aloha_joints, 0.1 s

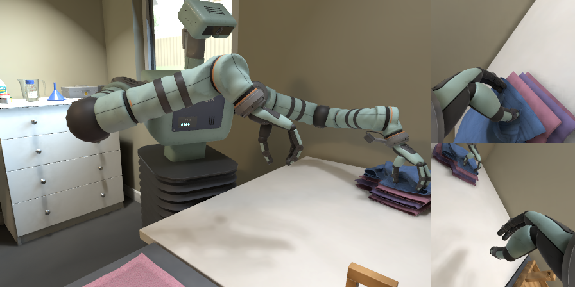R joints 88 46 -49 99 96 -82 42, 577 -13 202, 6 7 -100, 64 76 9, 24, tips 13 21 104, 18 58 105, 3 58 105. L joints 33 73 -10 92 81 -76 45, 582 467 65, -1 -1 -100, -99 -12 1, 47, tips 12 -10 104, 18 -69 105, 3 -69 105. Torso joints 149. Base. Camera 1008 -382 366, -86 44 -23, 45 89 1
[0.583, 1.266, -0.175, 1.601, 1.414, -1.318, 0.783, 0.58, 0.012, -0.010, 0.104, 0.018, -0.069, 0.105, 0.003, -0.069, 0.105, 1.536, 0.799, -0.852, 1.723, 1.674, -1.424, 0.741, 0.30, 0.013, 0.021, 0.104, 0.018, 0.058, 0.105, 0.003, 0.058, 0.105, 0.149, 0.000, 0.000, 0.000]

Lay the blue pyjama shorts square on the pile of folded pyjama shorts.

[0.578, 1.268, -0.174, 1.610, 1.412, -1.319, 0.790, 0.67, 0.013, -0.004, 0.105, 0.018, -0.074, 0.105, 0.003, -0.075, 0.105, 1.536, 0.799, -0.852, 1.723, 1.674, -1.424, 0.741, 0.30, 0.013, 0.021, 0.104, 0.018, 0.058, 0.105, 0.003, 0.058, 0.105, 0.149, 0.000, 0.000, 0.000]
